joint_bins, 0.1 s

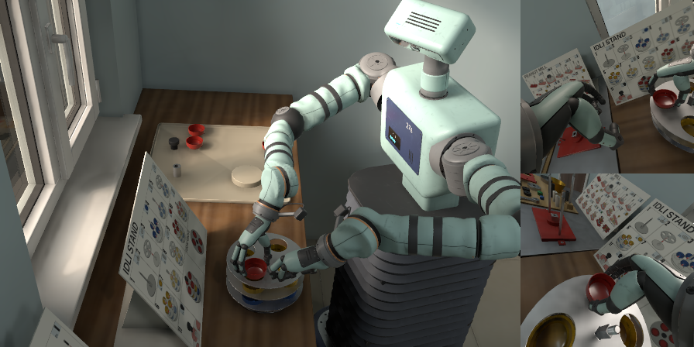R joints 83 7 -62 68 64 -75 88, 544 188 127, -9 26 -96, 96 28 -1, 50, tips 13 8 104, 18 71 105, 3 71 105. L joints 81 100 -76 112 106 -43 51, 515 329 232, 1 -35 -94, -100 1 -2, 26, tips 13 -13 91, 13 -66 92, 6 -37 63. Torso joints 222. Base. Camera 841 1094 1070, -25 -77 -58, -96 28 5

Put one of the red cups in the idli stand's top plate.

127 128 127 128 127 128 128 111 128 125 128 128 130 128 127 130 129 128 128 128 128 128 128 128 83 128 128 128 128 128 128 128 128 128 128 128 128 128
